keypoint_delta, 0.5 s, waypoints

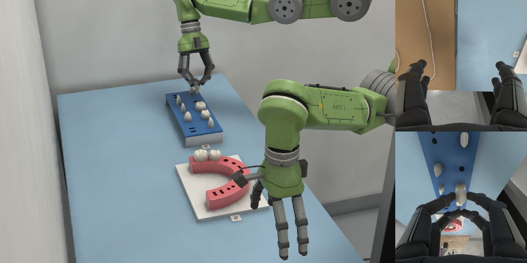R -13 730 1542, 12 93 -35, 94 1 35, 16, tips 18 -16 146, 18 17 146, -18 6 142, -18 -6 142. L 136 689 821, 0 100 0, -27 0 96, 126, tips 18 74 147, 18 -74 147, -18 -74 147, -18 74 147. Base. Camera 1677, -1 51 86, 100 2 0

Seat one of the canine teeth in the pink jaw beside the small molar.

R531490305554500517517499522t500511496i500485494m500496498r500504499 L500500499500500501500501501 B500500500
